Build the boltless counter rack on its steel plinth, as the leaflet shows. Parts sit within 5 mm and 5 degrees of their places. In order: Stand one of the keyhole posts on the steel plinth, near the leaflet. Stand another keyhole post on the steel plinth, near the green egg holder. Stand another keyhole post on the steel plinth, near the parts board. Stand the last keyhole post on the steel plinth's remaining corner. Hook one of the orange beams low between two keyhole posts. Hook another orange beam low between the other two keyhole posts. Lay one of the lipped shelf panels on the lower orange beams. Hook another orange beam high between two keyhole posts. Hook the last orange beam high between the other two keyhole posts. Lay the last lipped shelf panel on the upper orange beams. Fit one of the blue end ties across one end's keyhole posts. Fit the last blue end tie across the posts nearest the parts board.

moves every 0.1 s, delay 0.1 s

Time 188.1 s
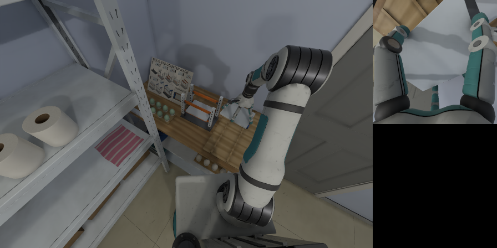C556 R582674398498600500563501578147t500416647i598468641m546565647r454565648l404469642e560550321

R466460530498497500500
R458470532498496499500m498485502r502486502l505501502
R453476533498495499500i493502504
R451479533499496499500
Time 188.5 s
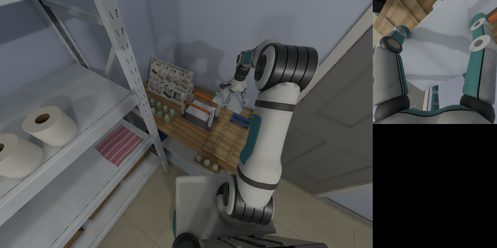C556 R567658411500600497559503581147t500416647i598469641m547565647r454565648l404469642e553550322

R450484531499497500500m498485502r501486502l507502504
R449489530
R448502528501499500500
R449515525503499500500
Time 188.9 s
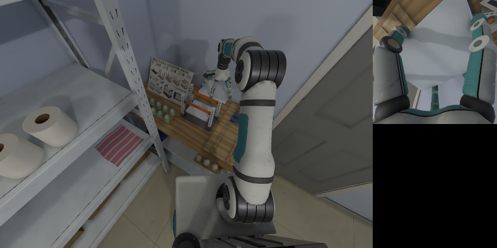C556 R545653425500600495556504583147t500416647i598469641m547565647r453565648l404469642e545556330

R457530520503499501500m499484502l505501503
R468539514503499501500
R483542507503499501500
R496539501m500484502r500485502l504501502
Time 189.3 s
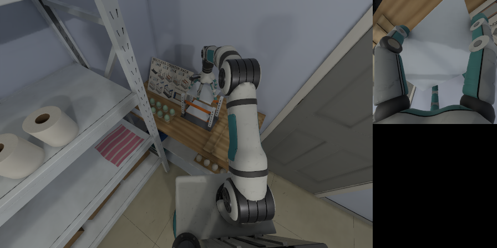C556 R528667433501600498555501584147t500416647i598469641m547565647r453565648l404469642e537567338

R502533498
R502527498
R501515499
hold
